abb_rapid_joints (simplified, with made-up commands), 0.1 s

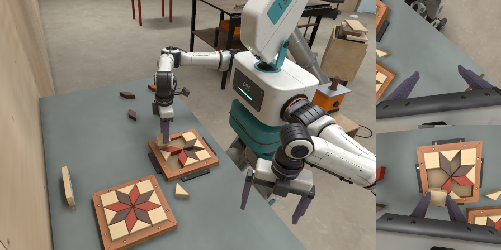R joints 94 18 -82 87 -87 100 -100, 469 -48 947, 0 0 -100, 17 99 -1, 50. L joints 153 85 -126 111 -75 113 -103, 330 440 1028, 0 0 -100, -77 64 1, 128. Torso joints 308. Base. Camera 725 740 1657, -32 -72 -62, -92 38 4
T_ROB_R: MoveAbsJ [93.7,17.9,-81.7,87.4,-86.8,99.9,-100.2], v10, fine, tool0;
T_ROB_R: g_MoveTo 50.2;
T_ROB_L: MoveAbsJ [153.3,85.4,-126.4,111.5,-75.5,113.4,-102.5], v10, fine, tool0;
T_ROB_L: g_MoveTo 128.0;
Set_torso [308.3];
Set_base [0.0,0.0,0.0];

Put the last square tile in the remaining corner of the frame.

T_ROB_R: MoveAbsJ [94.3,7.8,-82.1,80.4,-87.6,99.1,-104.7], v500, fine, tool0;
T_ROB_R: g_MoveTo 40.3;
T_ROB_L: MoveAbsJ [153.4,85.4,-126.4,111.5,-75.4,113.4,-102.5], v10, fine, tool0;
